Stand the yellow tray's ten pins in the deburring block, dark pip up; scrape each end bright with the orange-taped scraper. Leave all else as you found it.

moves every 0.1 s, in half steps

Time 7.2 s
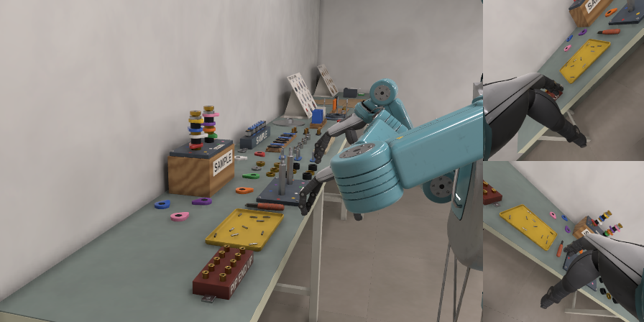C515 R569591579500600500407500538096t515488623i521606624m504606625e631600559 L553603511500600500593500462096t515512623i521394624m504394625e551559433

hold
B504500501
B514499502
B527499504
B540499506
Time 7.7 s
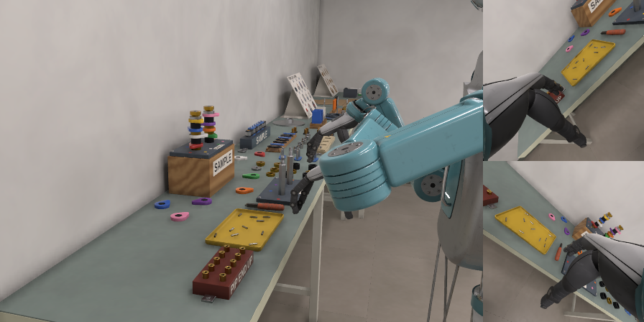C515 R561590582500600500407499537096t515488623i521606624m504606625e626600562 L546603514500600500593500463096t515512623i521394624m504394625e546559434

B550498508
B557498509
B560498509
B560498509
B557498509
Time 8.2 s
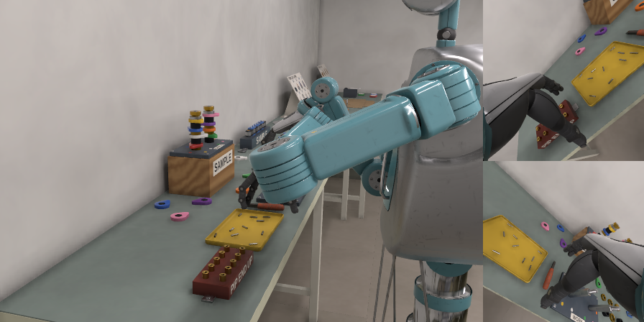C515 R529591591500600500406500534096t515488623i521606624m504606625e595600573 L516603523500600500594500466096t515512623i521394624m504394625e520559443

B550499508
B541499506
B529499505
B516499503
hold
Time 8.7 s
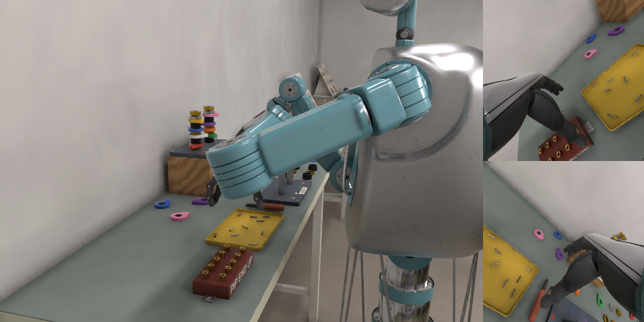C515 R511591596500600500405500532096t515488623i521606624m504606625e575600580 L499603527500600500595500468096t515512623i521394624m504394625e503559448

hold
hold
hold
hold
hold
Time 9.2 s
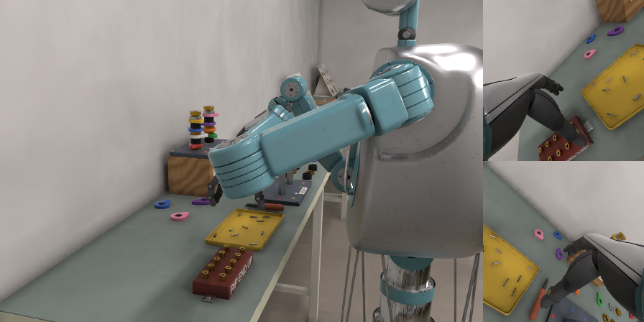C515 R512591596500600500405500532096t515488623i521606624m504606625e575600580 L500603527500600500595500468096t515512623i521394624m504394625e503559448

hold
hold
Li498500500m500512501
Li496500500m500543488
Li495500500m501559464
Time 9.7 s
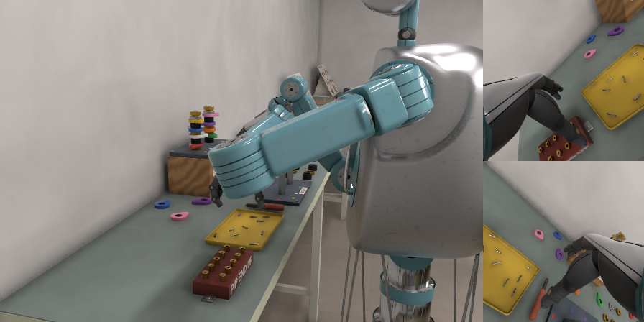C515 R512591596500600500405500532096t515488623i521606624m504606625e575600580 L500603527500600500595500468088t515512623i518395624m504423621e503559448

Lm502545454
Li498500500m502521465
hold
Lm500502493
Lm500500495
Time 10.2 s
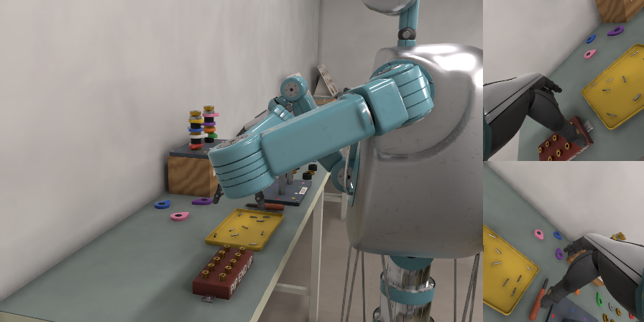C515 R512591596500600500405500532096t515488623i521606624m504606625e575600580 L500603527500600500595500468072t515512623i516395624m506457577e503559448

R500498506 L498502501502502499500t500495501i500505501
R497492518500496500500 L498504504504508499500t500490501i500511501
R493488535500494500500e479488502 L498506507506512498500t500488501i500512501
R490486556500494500500e467482502 L498508510506512498500t500489499i499513495
R487484574500492500500e463478515 L496512511507512496500t500489494i500513487
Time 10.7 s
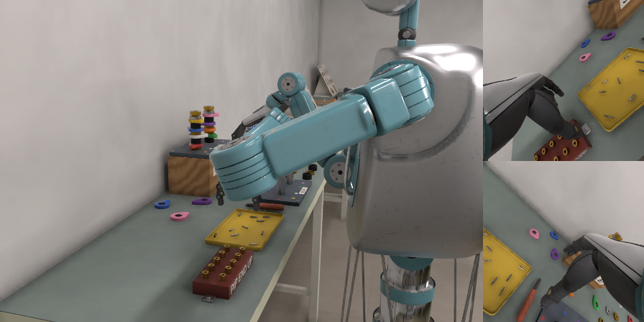C515 R510588605500600500404500528096t515488623i521606624m504606625e571598581 L500604529502600504592500461049t516498624i515412623m506456574e504559446

R484484590500492500500e466476547 L494514515507514496500t500488487i501513483
R482484596500492500500e482478586 L494514515507514496500t500488484i501510487
R482484599501494502500e499480613 L494516518507512496500t501490487i501510494
R483484598501494502500e513474620 L494518518506512498500t501489493i501510499
R485486597500492500500e519468615 L496518519506512498500t501490497i501512500
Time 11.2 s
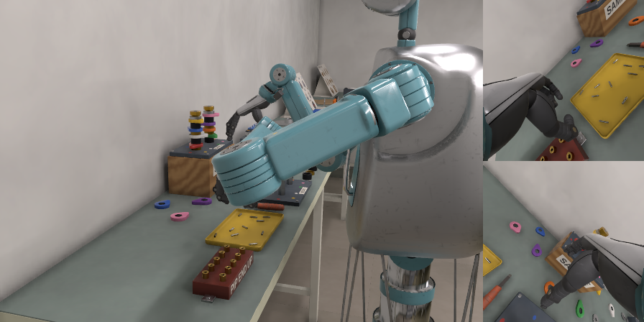C515 R506584630500600500402500521096t515488623i521606624m504606625e568592603 L498608533506599510587500450022t517480607i517430608m506456574e505561443

R484486592500492500500e513464589 L496518519507512496500t501489499i501511500
R486488583500494500500 L494520518507512496500t501492500i501505500
R489490564501494502500 L493518516506512498500i501503500
R494494542501494502500 L493518519505510496500t500495500
R495498525 L494518521505510496500t499502499i500505498m500500499
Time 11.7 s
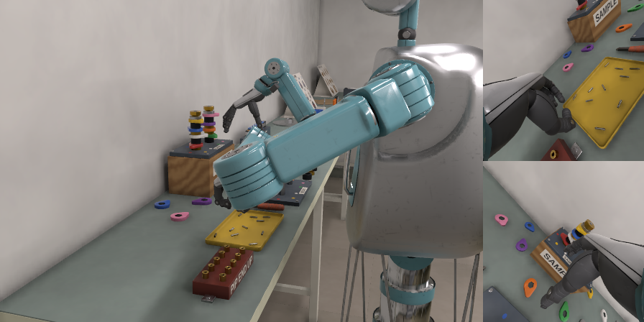C515 R503581647500600500401500515096t515488623i521606624m504606625e569583619 L497613539510599514581500441007t518469606i518438608m506456574e505562444

L496518519506510498500t500502500i500501500m500501500
R500500503 L494520518506510498500t500498500m500501500
L494520518505510496500t501494498i501505498m500500499
L494520518505512496500t500499500i499499500m500499500
R500500500 L494520518506512495500t500499500
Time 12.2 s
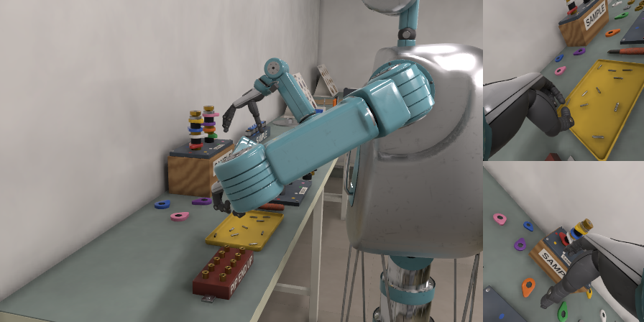C515 R503581648500600500401500515096t515488623i521606624m504606625e568583619 L496619544515597517575500433004t518467605i518441607m506456574e506564446

L494520518506512495500i499497501m500500501
L496520517505512496500
L496520517505512496500
L494520515505512493500
L494520515505512493500
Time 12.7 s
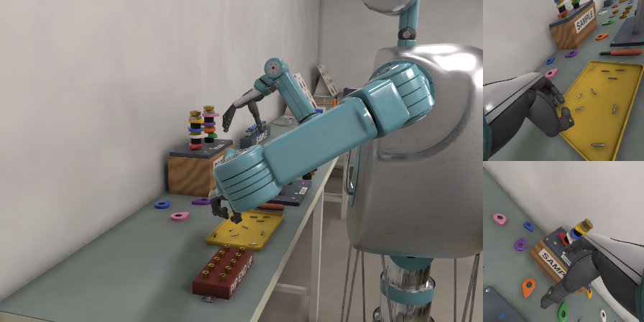C515 R503581648500600500401500515096t515488623i521606624m504606625e568583619 L494624548522596519567500425004t517467606i518439607m506457574e505565448

L496520514506512495500
L498520510506512495500
L498518507505510496500
L497514505503508497500e495494510
Le495494507
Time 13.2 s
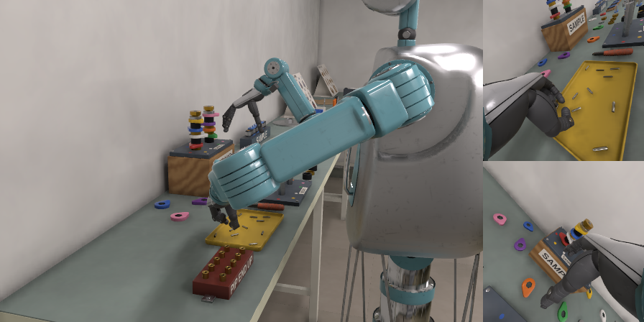C515 R502581648500600500401500515096t515488623i521606624m504606625e568583619 L494628550527594520560500420004t517467606i518439607m506457574e505565451

L498502501
hold
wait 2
L508512504500496500500
L515524508500494500500
L515526508499494498500
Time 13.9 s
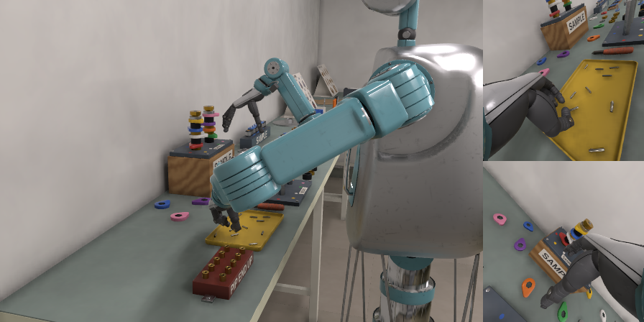C515 R502581648500600500401500515096t515488623i521606624m504606625e568583619 L496631551527594521561500421004t517467606i518439607m506457574e505567452

L510524505500494500500
L507520502500496500500
L504518502
L501514502
L500510500
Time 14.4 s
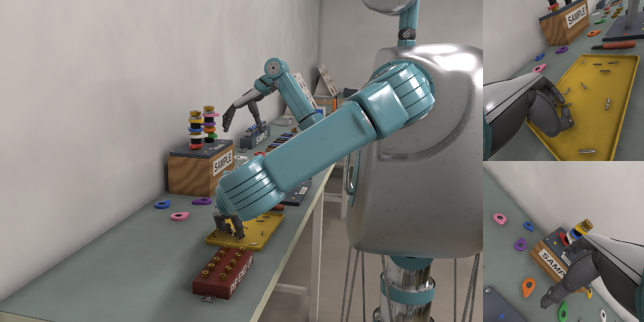C515 R502581648500600500401500515096t515488623i521606624m504606625e568583619 L497636552527594521563500423004t517467606i518439607m506457574e507571453

hold
hold
L500502500t500500501
L500504500
Li500500501
hold
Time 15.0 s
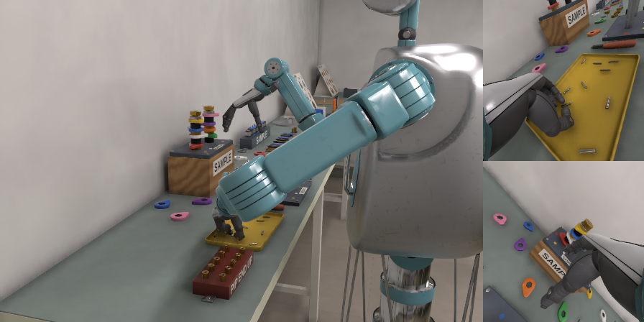C515 R503581648500600500401500515096t515488623i521606624m504606625e568583619 L497636552526594522563500423004t518467606i518439608m506457574e507571453

Lt500501501
hold
hold
Lt500496500i500504500
Lt500495500i501505500
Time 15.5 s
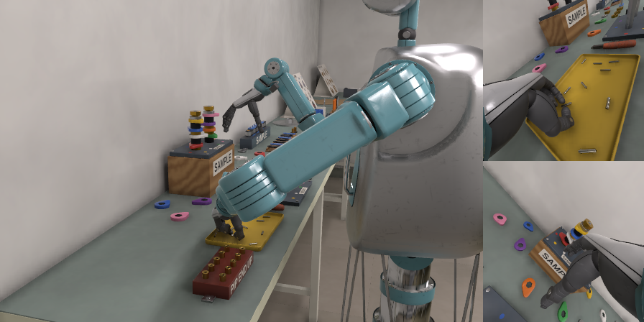C515 R503581648500600500401500515096t515488623i521606624m504606625e568583619 L497636552526594522563500423002t518466606i518441608m506457574e507571453

hold
Li501505500
Li500505500
Li500505500
Lt500498500
